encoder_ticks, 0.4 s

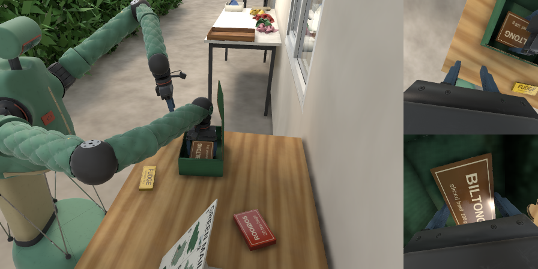R joints 100 32 -101 97 -83 84 -25, 809 -75 20, 0 0 -100, -100 2 0, 97. L joints 128 35 -117 120 103 -71 83, 668 75 148, 21 2 -98, 10 -99 0, 45. Torso joints 463. Base. Camera 865 -1100 753, -5 85 -53, 100 5 0
3183,2416,903,3147,1105,2999,1759,97,3509,2443,715,3410,3220,1237,2996,45,463,0,0,2048

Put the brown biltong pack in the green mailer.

3182,2416,902,3147,1104,2998,1758,110,3509,2443,715,3410,3220,1237,2996,45,463,0,0,2048
